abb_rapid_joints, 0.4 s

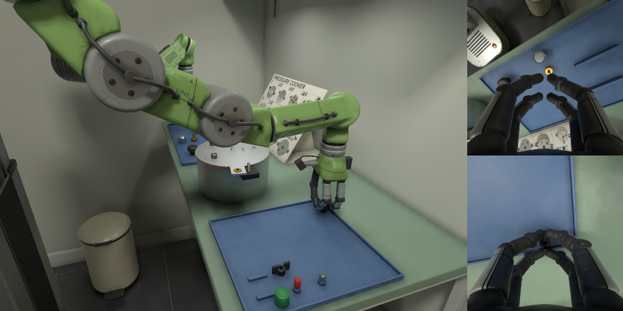R joints -3 35 13 42 145 109 76, 633 -163 36, 0 1 -100, 31 95 1, 0, tips 18 -7 145, 18 8 146, -18 7 146, -18 -8 146. L joints 38 15 41 56 122 146 -43, 476 508 149, 0 -1 -100, 60 80 0, 5, tips 19 10 147, 18 -11 147, -18 -11 147, -18 11 146. Torso joints 782. Base. Camera 141 -639 465, 39 83 -41, 90 -43 -1
T_ROB_R: MoveAbsJ [-3.3,34.7,13.4,41.8,145.3,109.2,76.0], vmax, fine, tool0;
T_ROB_R: g_MoveTo 0.0;
T_ROB_R: Set_thumb [18.3,-7.3,145.5];
T_ROB_R: Set_index [18.4,7.8,146.1];
T_ROB_R: Set_middle [-18.4,7.1,145.8];
T_ROB_R: Set_ring [-18.4,-8.0,145.5];
T_ROB_L: MoveAbsJ [38.4,15.1,41.1,55.7,121.8,146.1,-43.5], vmax, fine, tool0;
T_ROB_L: g_MoveTo 4.7;
T_ROB_L: Set_thumb [18.6,10.2,146.9];
T_ROB_L: Set_index [18.4,-10.6,146.5];
T_ROB_L: Set_middle [-18.4,-10.5,146.7];
T_ROB_L: Set_ring [-18.4,10.6,146.5];
Set_torso [782.3];
Set_base [0.0,0.0,0.0];

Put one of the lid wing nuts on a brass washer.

T_ROB_R: MoveAbsJ [-3.3,32.9,17.1,43.8,142.4,114.7,73.1], vmax, fine, tool0;
T_ROB_R: g_MoveTo 0.3;
T_ROB_R: Set_thumb [18.3,21.3,126.7];
T_ROB_R: Set_index [18.4,-32.2,116.2];
T_ROB_R: Set_middle [-18.4,-32.6,116.1];
T_ROB_R: Set_ring [-18.4,31.8,115.8];
T_ROB_L: Set_index [18.4,-10.9,146.9];
T_ROB_L: Set_middle [-18.4,-10.8,147.0];
T_ROB_L: Set_ring [-18.4,10.0,146.9];
